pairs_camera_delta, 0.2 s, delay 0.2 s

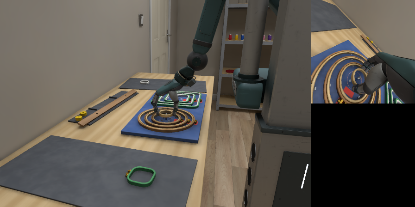R 39 33 937, 0 94 34, -97 -8 23, 49, tips 15 12 124, 21 76 125, 4 76 125. Base. Camera 400, 0 -94 -34

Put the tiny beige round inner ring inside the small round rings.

position x=+0 y=+20 z=+6 rotation rx=-0.1 ry=-0.1 rz=-0.1 grip=-14 thumb thumb_x=+0 thumb_y=+4 thumb_z=+0 index index_x=+0 index_y=-3 index_z=+0 middle middle_x=+0 middle_y=-2 middle_z=+0 | base forward=+0 left=+0 turn_left=+0.0
